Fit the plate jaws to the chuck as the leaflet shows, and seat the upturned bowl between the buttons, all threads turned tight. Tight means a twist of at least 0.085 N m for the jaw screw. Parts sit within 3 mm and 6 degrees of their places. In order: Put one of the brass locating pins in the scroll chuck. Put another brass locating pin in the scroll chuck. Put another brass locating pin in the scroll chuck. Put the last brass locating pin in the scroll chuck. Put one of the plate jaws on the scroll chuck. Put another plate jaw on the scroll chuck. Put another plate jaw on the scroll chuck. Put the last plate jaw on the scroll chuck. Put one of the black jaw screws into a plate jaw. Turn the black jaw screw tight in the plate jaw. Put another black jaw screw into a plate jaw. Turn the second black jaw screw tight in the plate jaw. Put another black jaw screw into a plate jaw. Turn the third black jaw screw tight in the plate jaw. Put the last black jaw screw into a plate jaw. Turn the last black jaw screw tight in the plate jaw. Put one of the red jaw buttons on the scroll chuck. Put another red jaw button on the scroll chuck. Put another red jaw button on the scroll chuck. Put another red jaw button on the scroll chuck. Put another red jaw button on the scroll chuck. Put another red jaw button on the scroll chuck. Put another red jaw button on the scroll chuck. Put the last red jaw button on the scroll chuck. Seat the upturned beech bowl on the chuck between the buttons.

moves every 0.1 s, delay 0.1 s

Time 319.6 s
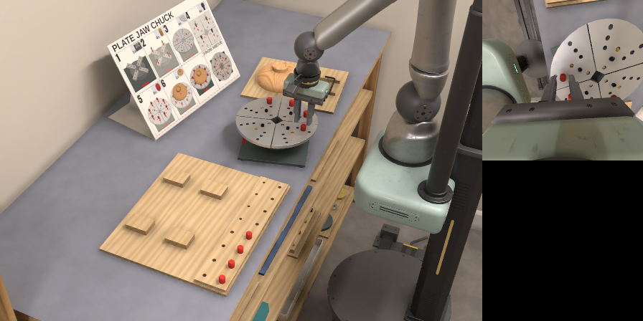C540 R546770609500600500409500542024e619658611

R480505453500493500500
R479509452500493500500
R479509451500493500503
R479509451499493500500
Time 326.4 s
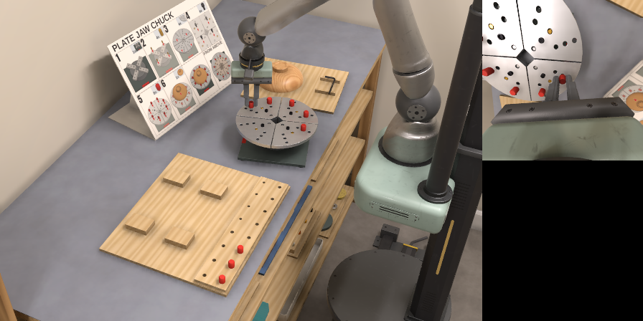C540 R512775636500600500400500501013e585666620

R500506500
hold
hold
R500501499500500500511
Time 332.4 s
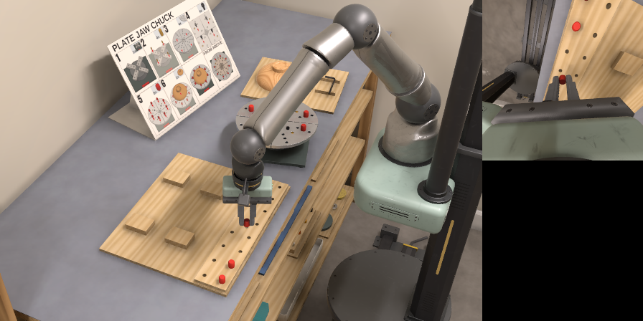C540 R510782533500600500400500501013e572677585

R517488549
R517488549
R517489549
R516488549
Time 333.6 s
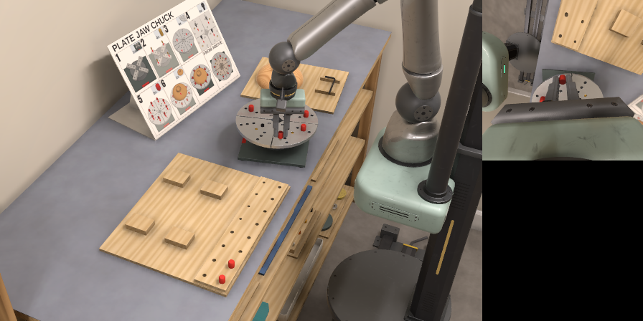C540 R532768595500600500400500501013e606659609

R505516514
R501513504
hold
hold
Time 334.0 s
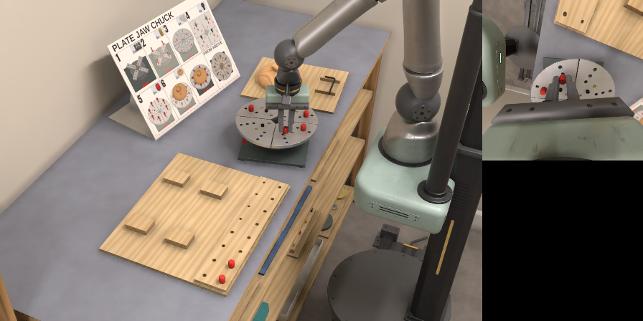C540 R535773603500600500400500501013e606659610

hold
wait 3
R500506500
R500512501
R500513501
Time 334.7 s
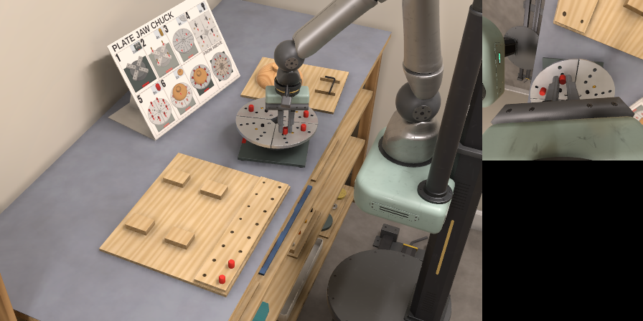C540 R535774603500600500400500501013e605659610

R500510500
R500506500
hold
hold
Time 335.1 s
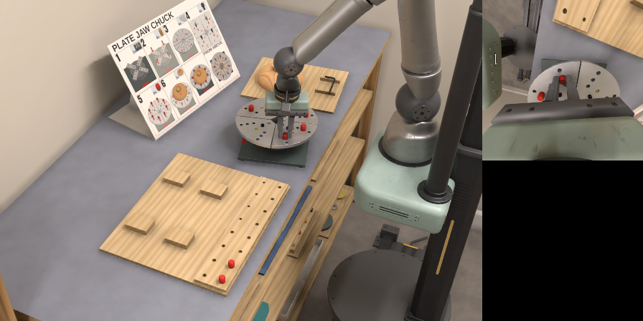C540 R535778604500600500400500501013e603660610

R500501500500500500511
hold
hold
hold
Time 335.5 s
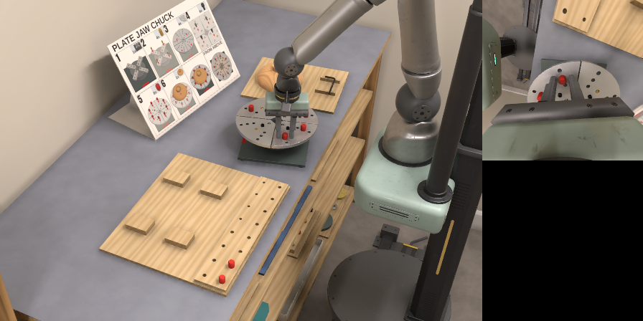C540 R535778604500600500400500501024e603660610

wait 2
R499488499
R498478494
R493482478
R486493462
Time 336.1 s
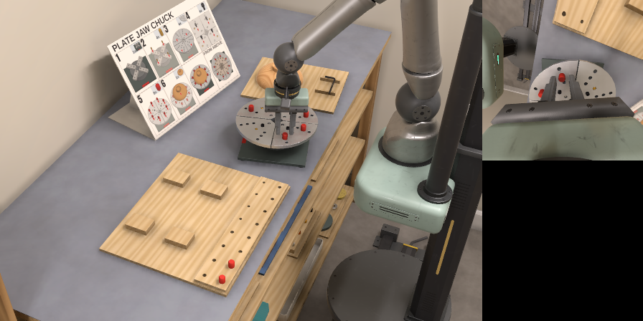C540 R534773603500600500400500501024e606659610

R483501453
R483505451
R483507450
R483507450
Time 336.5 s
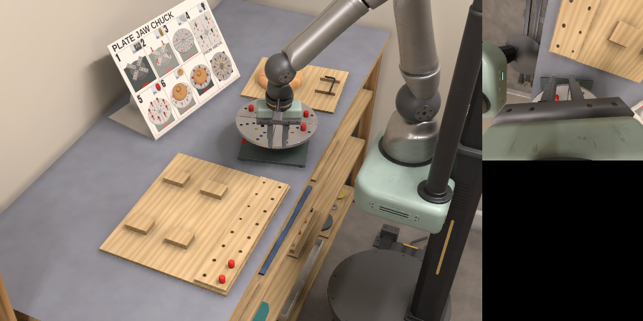C540 R527772584500600501400500501024e598661606

R483506451
R483506451
R483507451
R483507450
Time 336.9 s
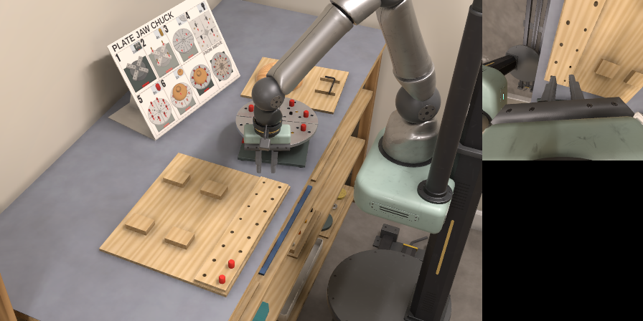C540 R520775562501600501400501501024e585666599

R483506451
R483506451
R483507451
R483507451499500500503
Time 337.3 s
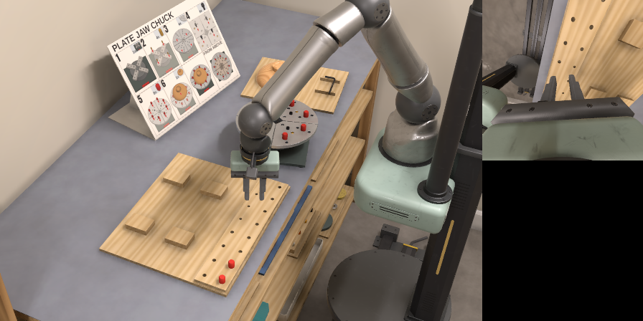C540 R512778540501600501400501501024e574674588

R483506451
R483506452
R483508452500500501500
R485511456
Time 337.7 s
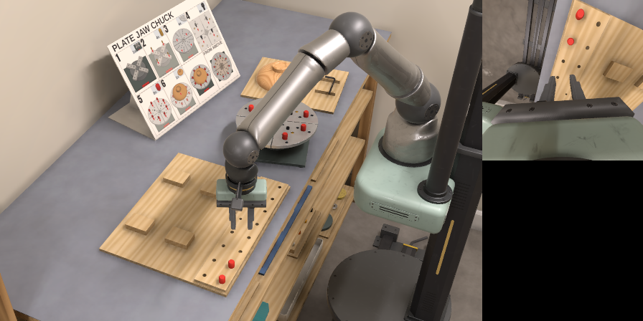C540 R505781518501600500400501501027e565686575

R490515470
R495517486
R498511495
R499504498
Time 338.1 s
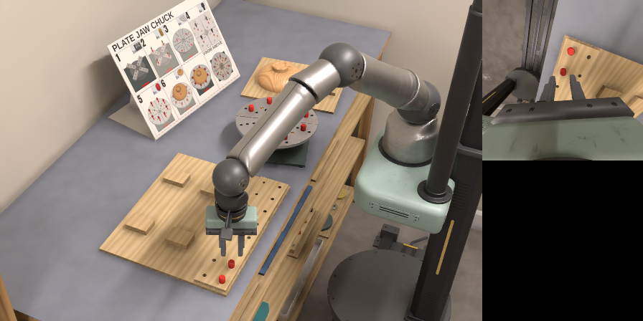C540 R500787505500600500400500501027e559698565

hold
hold
hold
R500507501
R500515501e494505502
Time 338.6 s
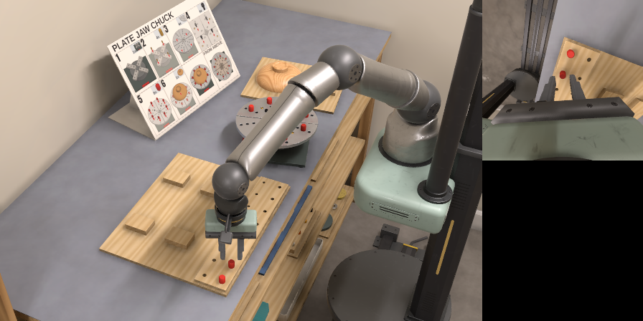C540 R500788504500600500400500501027e559698565

R500517501e494506501
R500513501
R500507500
hold
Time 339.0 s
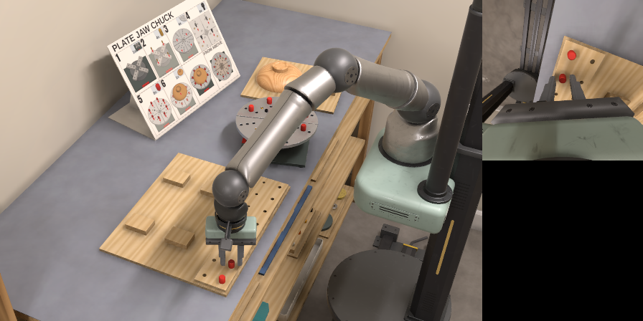C540 R500794505500600500400500501027e558700565

hold
R500500500500500500473
hold
hold
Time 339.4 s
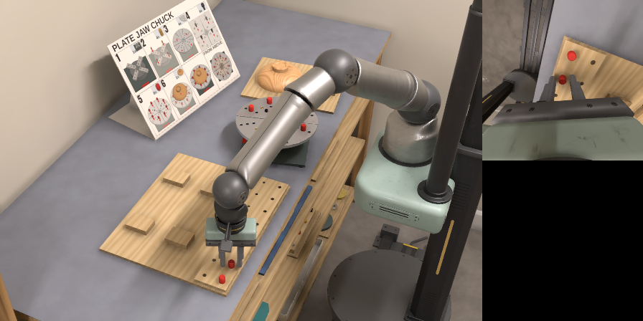C540 R499795505500600500400500501014e557701565

hold
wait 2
R500488501
R501477505
R502474521
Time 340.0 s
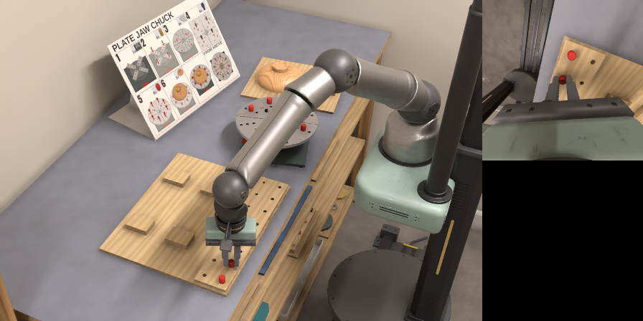C540 R499791505500600500400500501013e559698566

R503480539
R504484549
R504488551
R504491551
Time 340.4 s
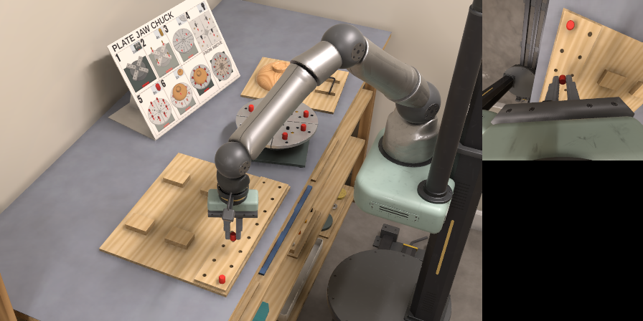C540 R501783519500600500400500501013e562688575

R504491552
R504490552
R504490552
R504491552
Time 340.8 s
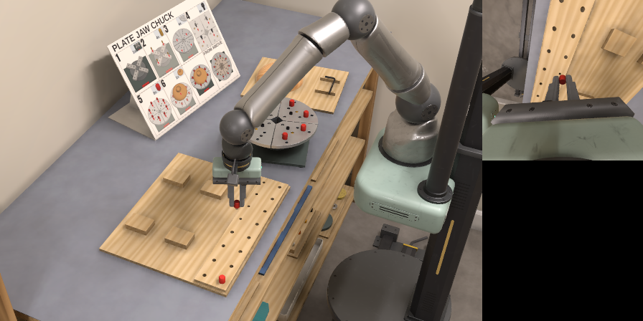C540 R503779545500600500400500501013e570676591

R504491552
R504490551
R505490551
R505491552
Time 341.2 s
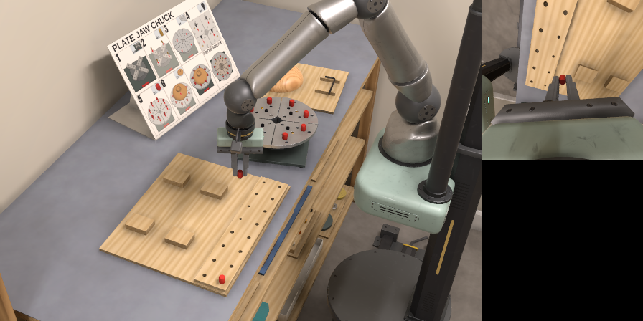C540 R505775565500600500400500501013e576671599

R504491552
R504490552
R504490552
R504490552
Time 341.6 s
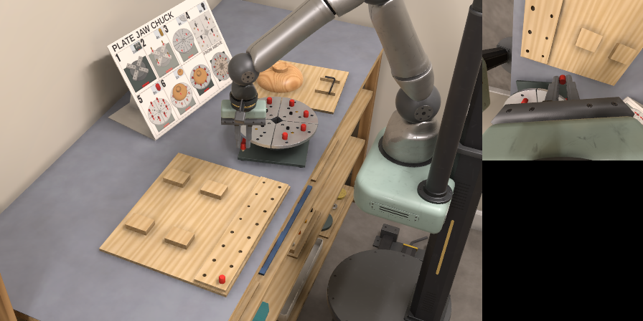C540 R507771588500600500400500501013e583666607

R504492552
R504495550
R504500546
R503510531e497502512
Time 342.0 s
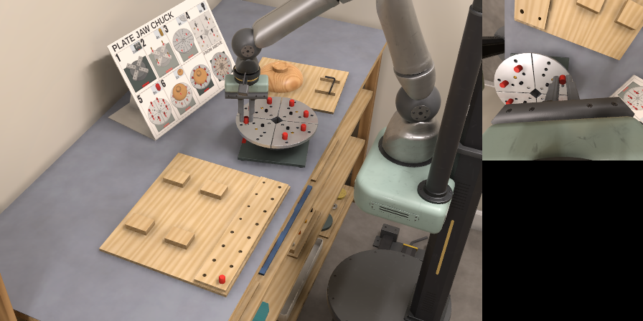C540 R509767611500600500400500501013e588664613

R501517514
R500513504
hold
R500501499
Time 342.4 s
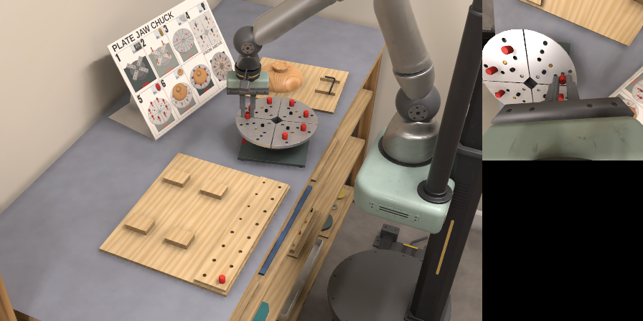C540 R509772620500600500400500501013e586665616

hold
hold
hold
hold
R500506501
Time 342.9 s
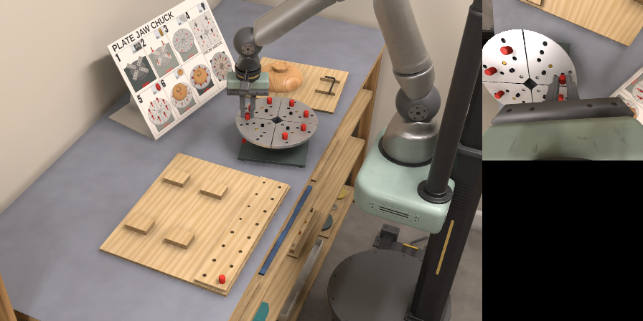C540 R509773619500600500400500501013e586665616

R500511501
R500512501
R500510500
hold
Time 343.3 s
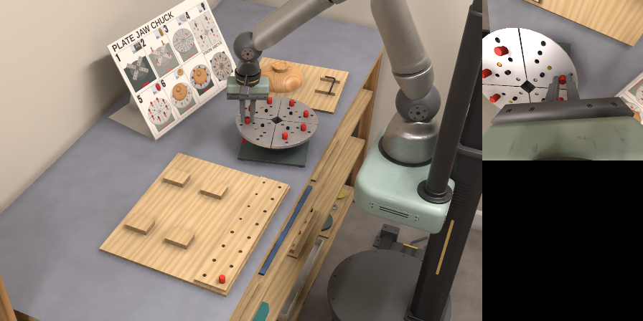C540 R509777620500600500400500501013e583666617

R500502500
hold
hold
R500501500500500500511
hold
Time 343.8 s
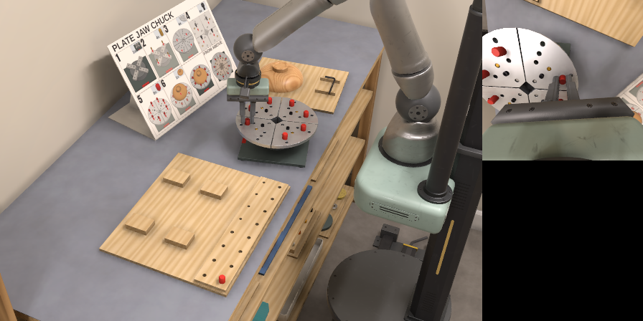C540 R509778620500600500400500501013e583666617

hold
hold
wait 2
R500488499
R500477495
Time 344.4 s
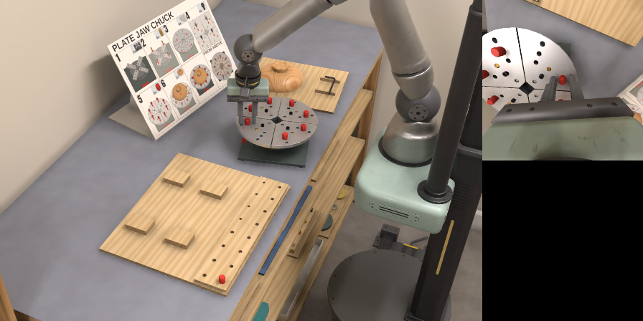C540 R509778620500600500400500501024e583666617

R498479478
R495489461
R494498452
R494503449
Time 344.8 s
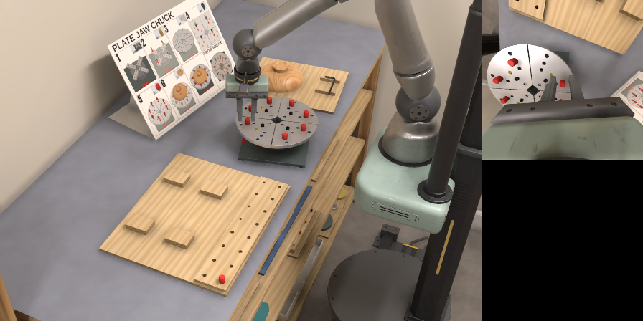C540 R508770610500600500400500501024e586665614

R494506448
R494506448
R495506449
R494506448
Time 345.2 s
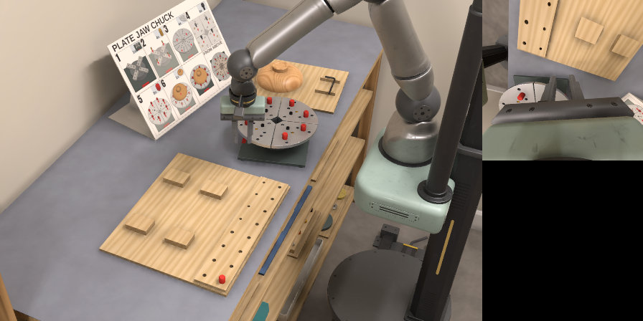C540 R506772588500600500400500501024e581667607

R494506448
R494506448
R494505449
R494506448
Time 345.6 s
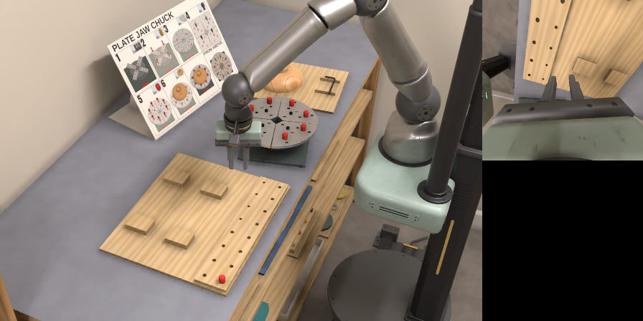C540 R503775562500600500400500501024e572673596

R494506448
R494506449
R494505449
R494505448499500500503
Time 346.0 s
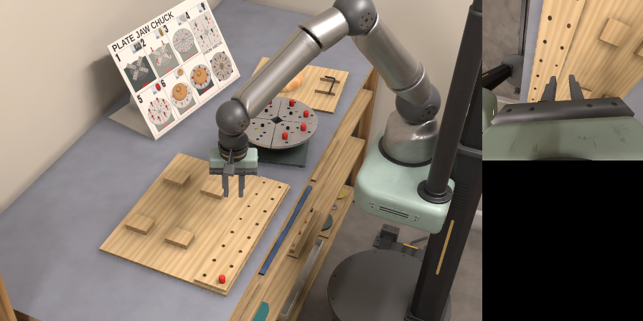C540 R500777542500600500400500501024e567679587

R495506448
R494506449e486526472
R494506449e486529471
R494507449e489533469
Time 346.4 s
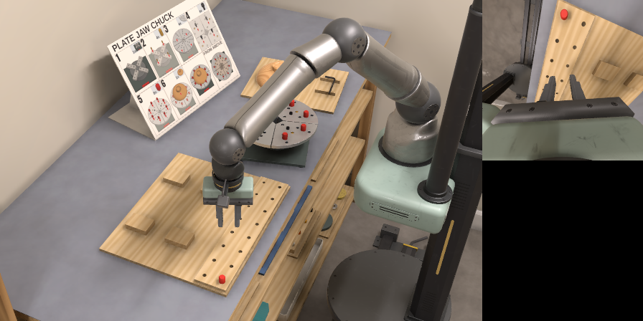C540 R498779519501600500400501501027e561689575

R495508449e491537466
R495509453e492539467
R496514468
R498518484
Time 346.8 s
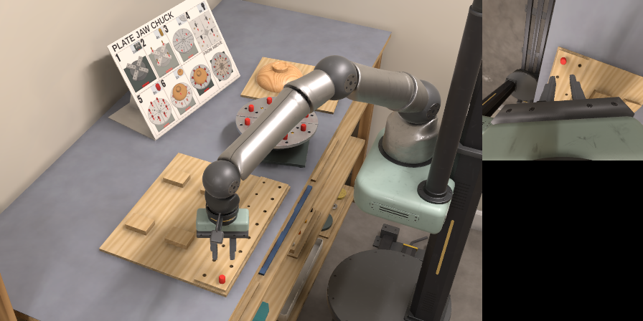C540 R495783497501600500400501501027e557705560

R499512495
hold
hold
hold
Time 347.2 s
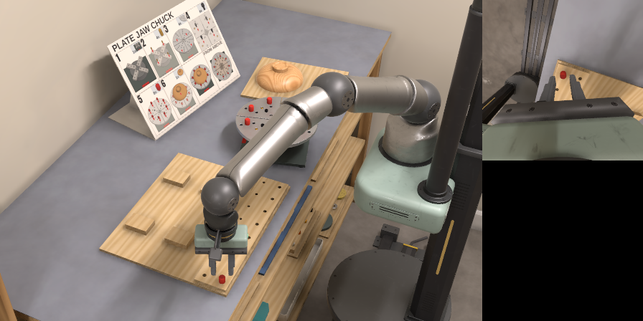C540 R495788493500600500400500501027e556711557

hold
R499507501
R499514502
R499517501
R500513500
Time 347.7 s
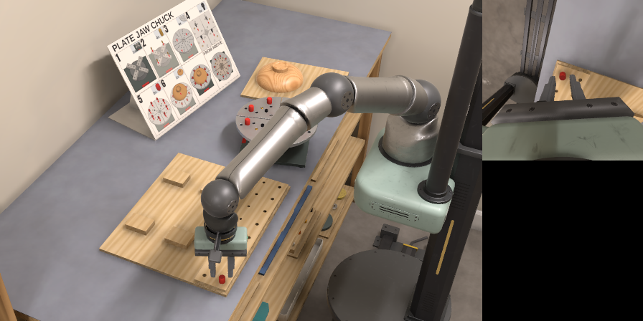C540 R494791493500600500400500501027e555712557

R500508500
hold
hold
R500499500500500500473
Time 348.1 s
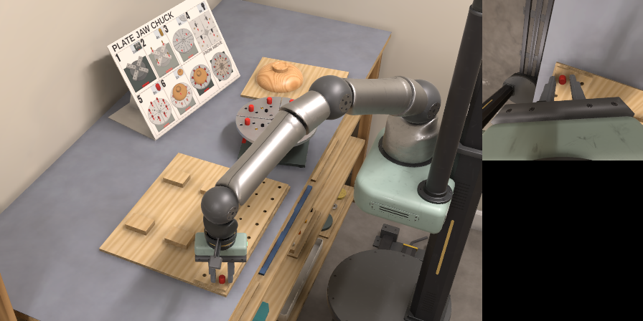C540 R494795493500600500400500501027e555713557

hold
hold
hold
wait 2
R500488501
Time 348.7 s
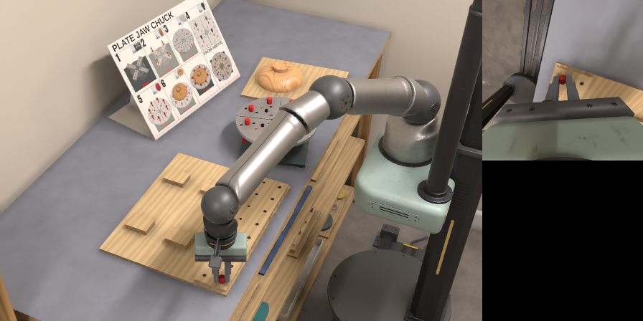C540 R494794493500600500400500501013e555713557

R501477505
R505475521
R508481538
R510485548
